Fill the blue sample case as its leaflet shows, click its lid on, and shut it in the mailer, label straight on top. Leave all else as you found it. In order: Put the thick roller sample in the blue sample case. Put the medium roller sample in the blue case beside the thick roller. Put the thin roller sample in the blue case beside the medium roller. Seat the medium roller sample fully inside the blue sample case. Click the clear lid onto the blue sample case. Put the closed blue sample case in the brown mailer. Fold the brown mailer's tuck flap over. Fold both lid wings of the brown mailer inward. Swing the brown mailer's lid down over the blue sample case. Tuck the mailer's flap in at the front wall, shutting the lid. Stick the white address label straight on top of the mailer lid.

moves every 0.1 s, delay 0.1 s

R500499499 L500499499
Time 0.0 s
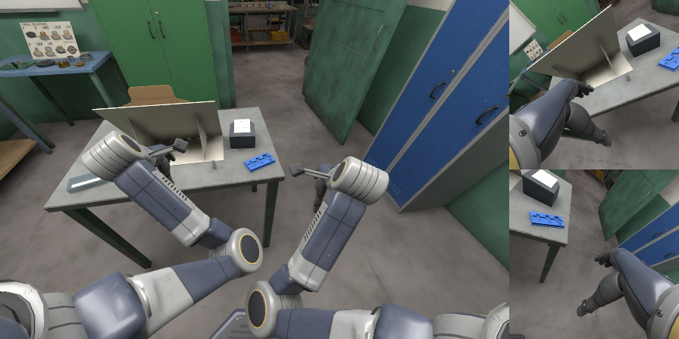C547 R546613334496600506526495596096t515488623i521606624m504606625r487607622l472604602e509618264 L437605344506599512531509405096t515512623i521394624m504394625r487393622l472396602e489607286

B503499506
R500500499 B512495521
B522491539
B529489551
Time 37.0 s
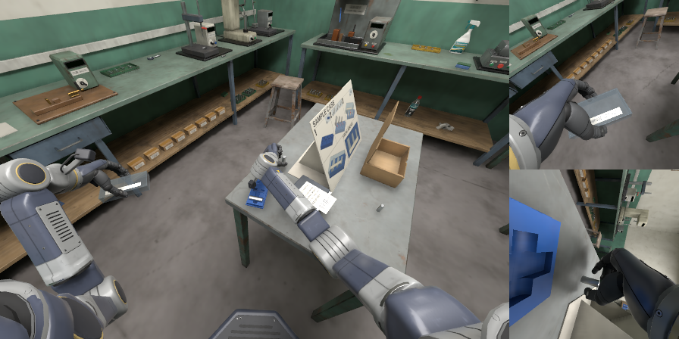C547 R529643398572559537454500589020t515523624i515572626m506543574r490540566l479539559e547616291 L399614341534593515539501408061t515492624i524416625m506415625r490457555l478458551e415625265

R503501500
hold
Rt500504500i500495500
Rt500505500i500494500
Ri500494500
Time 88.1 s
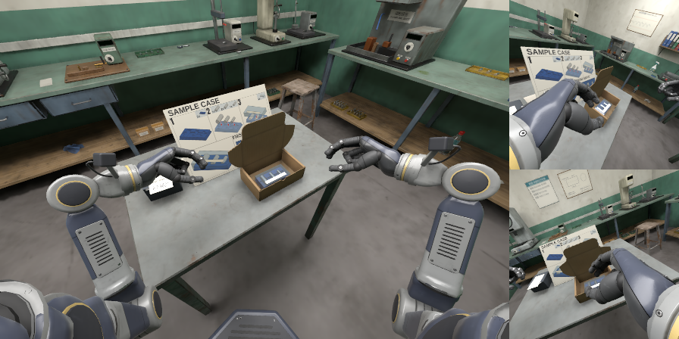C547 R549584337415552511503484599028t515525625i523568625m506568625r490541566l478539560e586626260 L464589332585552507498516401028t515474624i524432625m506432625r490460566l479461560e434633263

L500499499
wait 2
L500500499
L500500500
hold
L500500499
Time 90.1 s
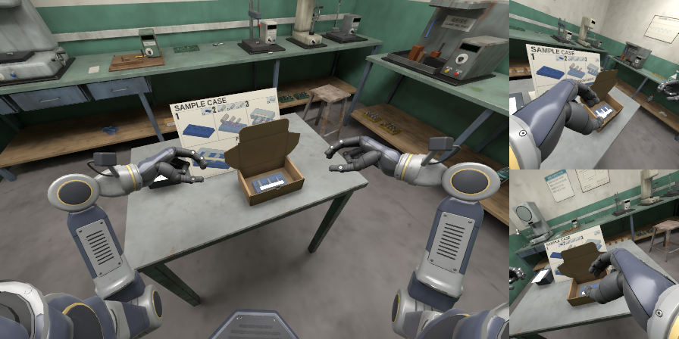C547 R550584337415552511503484599028t515525625i523568625m506568625r490541566l478539560e586626260 L464589332585552506497516401028t515474624i524432625m506432625r490460566l479461560e434633263

B517434558
B517435557
L499499499 B516437554
B515441551
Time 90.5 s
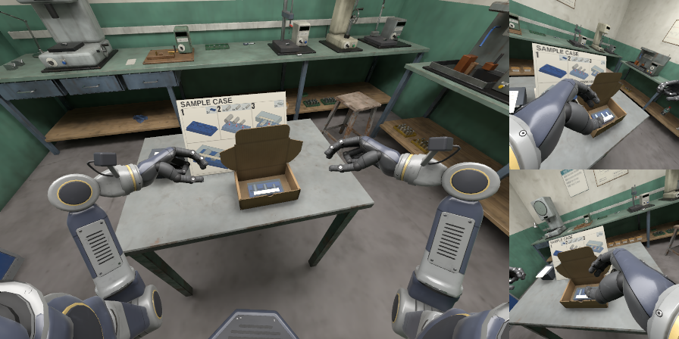C547 R549584337415552511503484599028t515525625i523568625m506568625r490541566l478539560e586626260 L464589332585552506497516401028t515474624i524432625m506432625r490460566l479461560e433633263

B513446547
B512453542
B510460536
B508467529
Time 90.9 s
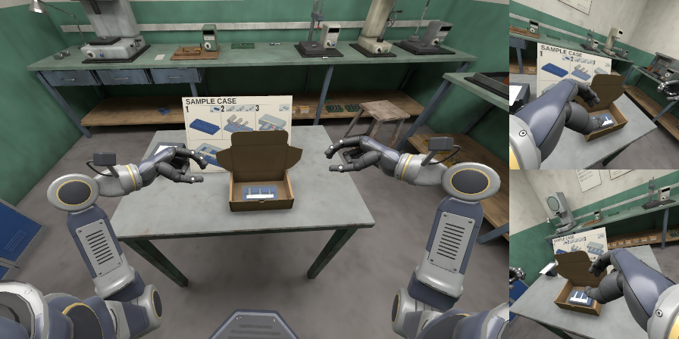C547 R549584337415552511503484599028t515525625i523568625m506568625r490541566l478539560e585626260 L464589332585552506497516401028t515474624i524432625m506432625r490460566l479461560e432633263

B505476521
B503486512
hold
hold
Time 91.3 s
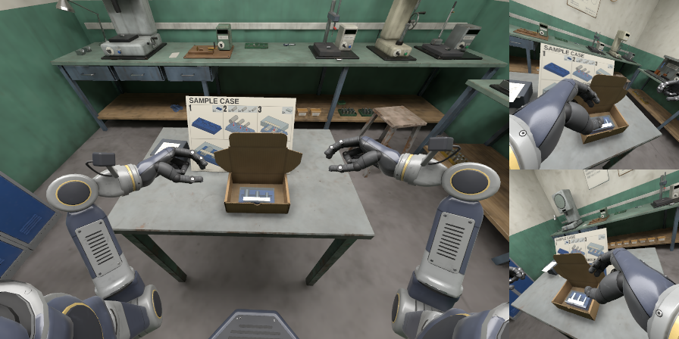C547 R549585337415552511503484599028t515525625i523568625m506568625r490541566l478539560e585626259 L464589332585552506497516401028t515474624i524432625m506432625r490460566l479461560e432633262

hold
hold
hold
R495499509501500500500 L503496511501501501500
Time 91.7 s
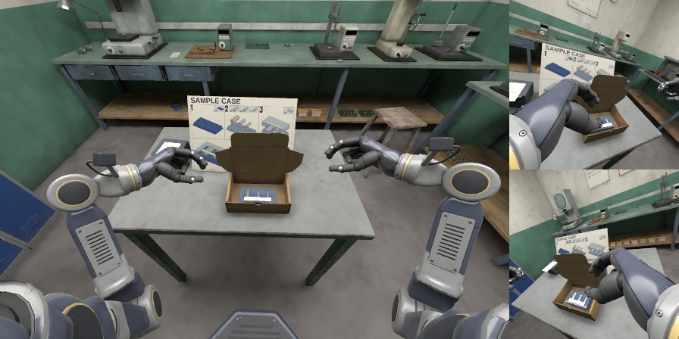C547 R550584337415552511503484599028t515525625i523568625m506568625r490541566l478539560e586626260 L464589332585552506497516401028t515474624i524432625m506432625r490460566l479461560e434633263

R487499520 L505493525
R479499533501499500500 L507492541501500501500
R474499542 L510491551501498500500
R472500546 L514493555
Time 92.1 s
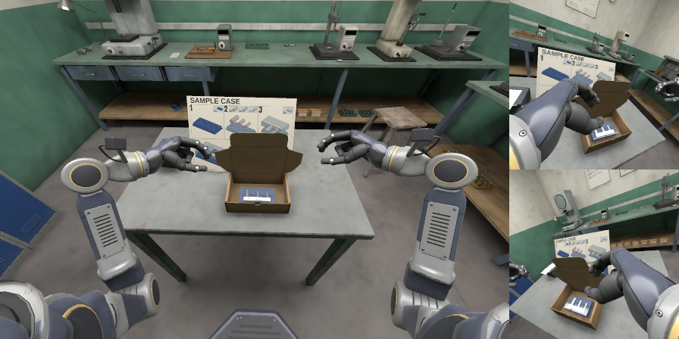C547 R544584346415552511502483598028t515525625i523568625m506568625r490541566l478539560e586624265 L466587343585553506496517402028t515474624i524432625m506432625r490460566l479461560e430629271

R474500544 L516495553
R479500534 L514496542
R486500523500502500500 L510497528500499499500
R492500512 L505498514
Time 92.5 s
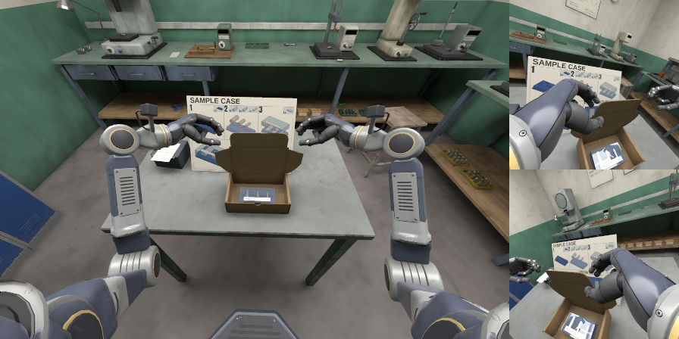C547 R534585364415552510501483598028t515525625i523569625m506569625r490541566l478539560e585618277 L472585365585553507497517402028t515474624i524432625m506432625r490460566l479461560e429622284

R496499504 L502499505
R499499500
hold
hold
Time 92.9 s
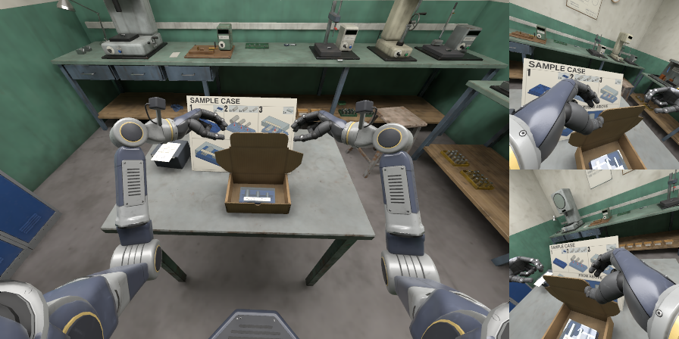C547 R531585368415552511503483598028t515525625i523569625m506568625r490541566l478539560e585617279 L474584369585552507498517402028t515474624i524432625m506432625r490460566l479461560e430620287

R494503500 L506503500
R488507500e498502499 L512507500
R484509500 L517510500500501500500
R483510501 L519510500
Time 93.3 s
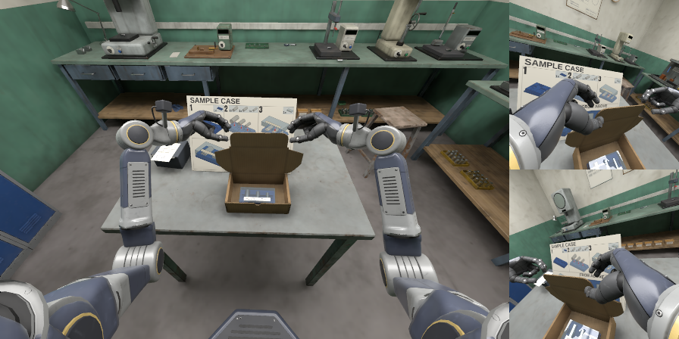C547 R528587368415552511503483598028t515525625i523569625m506569625r490541566l478539560e584617279 L477587369585552507498517402028t515474624i524432625m506432625r490460566l479461560e431621286

R483510501 L518510500
R486509500 L515508499
R491505499 L508504499
L503501499
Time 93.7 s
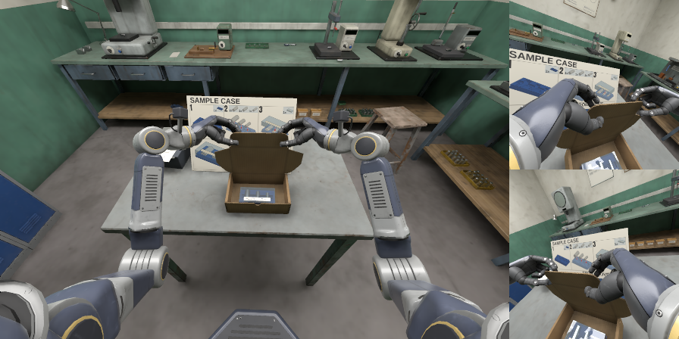C547 R521591369415552511503483598028t515525625i523569625m506568625r490541566l478539560e581619278 L484591370585552506497517402028t515474624i524432625m506432625r490460566l479461560e434623284

hold
Rt500506500i500496500m500496500 Lt500496500i500503500m500504500
Rm500495500 Lt500495500i500504500m500505500
Rt500506500i500495500 Lt500495500i500504500
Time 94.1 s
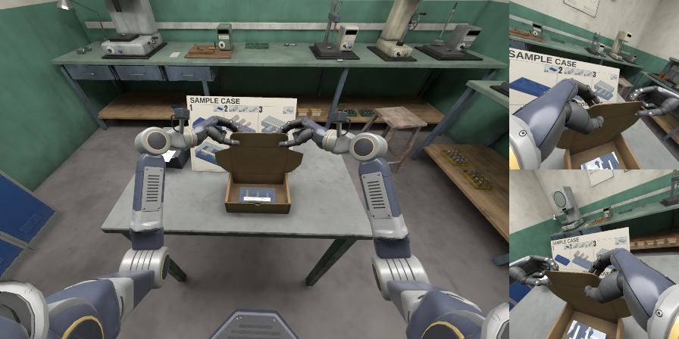C547 R521591369415552511503483598026t515526625i523568625m506568625r490541566l478539560e581619278 L485591370585552507497517402027t515474624i524432625m506432625r490460566l479461560e434623284

Rt500506500i500495500m500495500 Lt500496500i500504500m500505500
Rt500505500i500495500m500495500 Lt500496500i500504500m500505500
Rt500505500i500495500m500495500 Lt500496500i500505500m500505500
Rt500505500i500495500m500495500 Lt500496500i500505500m500505500
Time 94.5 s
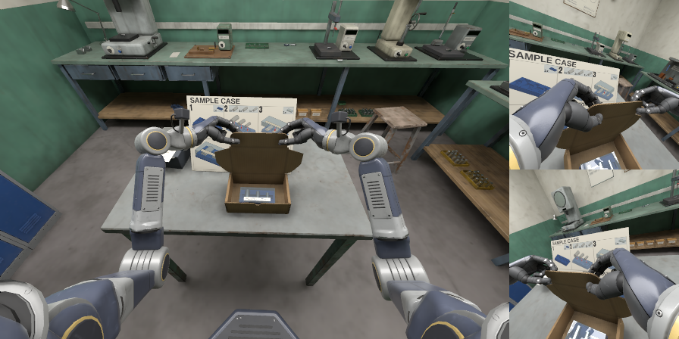C547 R521591369415552512503483598010t515535625i523561625m506560625r490541566l478539560e581619278 L485591370585552507497517402013t515467624i524438625m506440625r490460566l479461560e434623284

Rt500505500i500495500m500495500 Lt500496500i500505500m500505500
Rt500506500i500495500m500495500 Lt500496500i500505500m500505500
Ri500495500m500495500 Lt500496500i500505500m500505500
Rt500503499i500498500m500499500 Lt499496500i500505500m500504500
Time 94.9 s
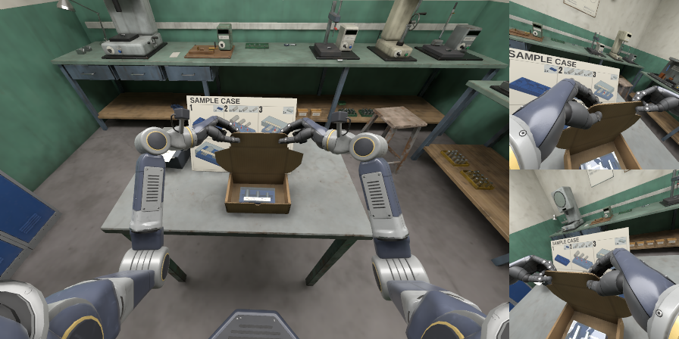C547 R521591369415552512503483598001t515539625i524556626m506554625r490541566l478539560e581619278 L485591370585552507497517402003t516463624i524444626m506446625r490460566l479461560e434623284

Rt502520492i498491496m499493496r500500499l501500499 Lt500499500i500501500m500501500
Rt505537480i496483491m499486490r500500497l501500497 Lt501483493i498508496m499507495r500500499l500500499
Rt507545470i495478488m498481487 Lt504467483i496516492m499515491r500500497l501500497
R500499499501500500500t507544471r500500497l501500497 L500499498501500500500t506458473i494523488m498521486
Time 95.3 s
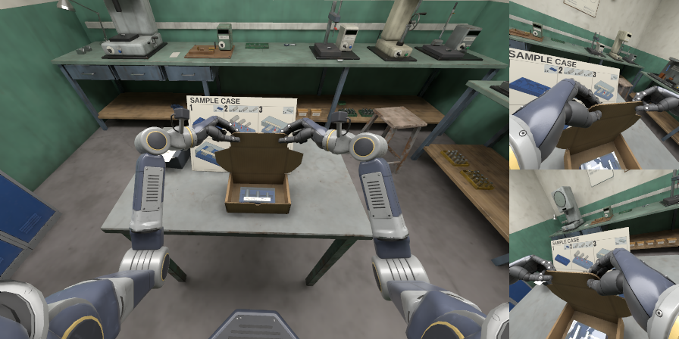C547 R521591369415552511503483598000t515542624i524555625m503552624r490541564l479539558e581619278 L485591370585552506497517402000t516460624i524446625m506448625r490460566l478461559e434623284

R500499497505500500500t507543472i495477488r500500497l501500498 L499499496505500500500t506460474m499520487r500500497
R500499494510500500500l500500498 L499500494510500500500r500500497l501500498
R500500491514500499500t505542472r500500497l500500498 L499500492514500500500i494523488r500500497l500500498
R500500490516500499500 L499501490516500499500t505461475r500500497l500500498
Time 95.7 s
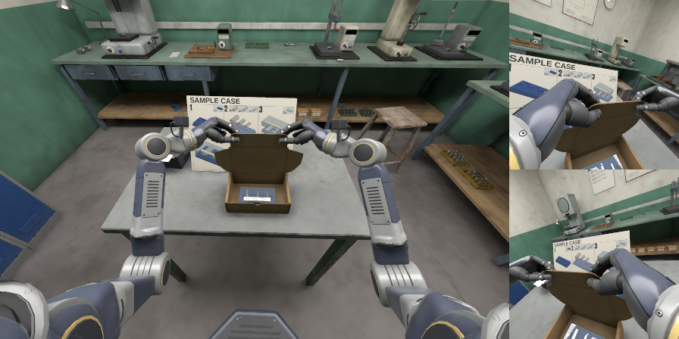C547 R521591367415551516503473596000t516543624i523555625m507553624r490540561l479539555e579622275 L485591369585551512497527404000t517458623i524446625m506448624r490460562l479461556e435625281

R500501490517500500500m498482489r500501497l500501498 L499502490517500499500r500500497l500500498
R500502490518500500500 L499503490517500499500
R500503490518500499500 L500504490518500499500i495525487r500499498l500499498
R500504491517500499500t504541473i495475487r499501498l500501498 L500505491518500500500
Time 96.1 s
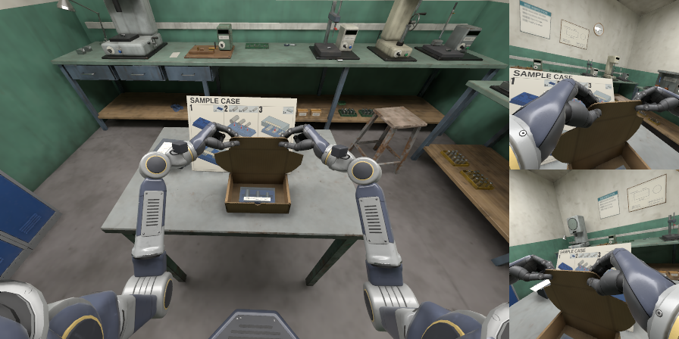C547 R521592364416546529502449586000t517543624i523556626m506552624r490541558l479540553e574628266 L485592365586545524498550414000t517458623i523445626m506449624r491460559l479461553e438630271

R500505492517500500500 L500506492517501500500
R500506495517500500500 L500507495517501500500t503462476r499499499l500499499
R500508498517500499500 L500509498517500500500
R499510501517499499500 L500511501517500500500
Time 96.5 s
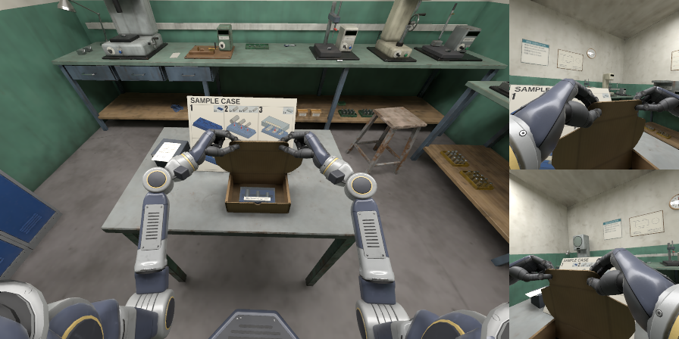C547 R521593362416537540503429570000t517544624i524557626m506552624r490542556l478541551e569632258 L485593363586537535498572430000t518457623i523444626m506449624r490459557l478459552e441634263

R500512505517499499500t502539475i494473486r500501500 L500513505517500500500i495527486m498519488r500499499l500499499
R500515509517500499500 L500516510516500500500
R500520517516500499500 L501521518515500500500
R500523523515500499500m499479487 L501524524514500500500t502463477i495525487m498522486r500498499
